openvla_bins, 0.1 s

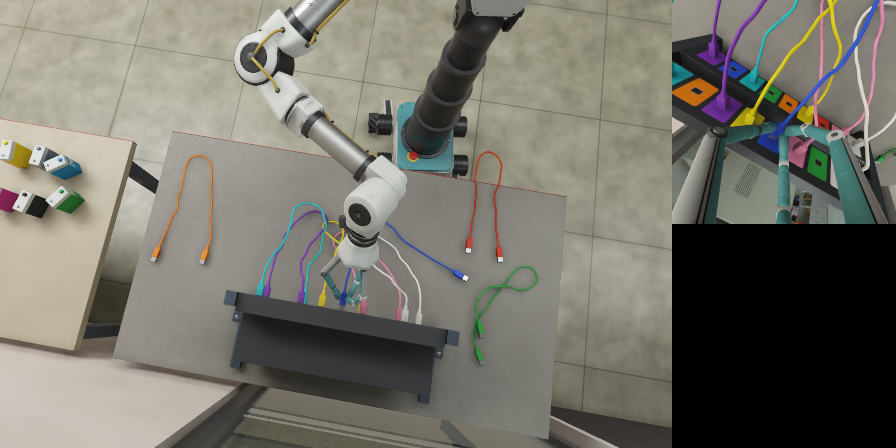R 27 168 1023, -12 70 70, 99 16 1, 7, tips 0 -19 199, 5 3 198, -5 2 197. Base. Camera 1218, 0 -20 -98

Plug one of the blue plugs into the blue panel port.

128 130 127 128 128 128 12 128 128 128 128 128 128 128 128 128 128 128 128
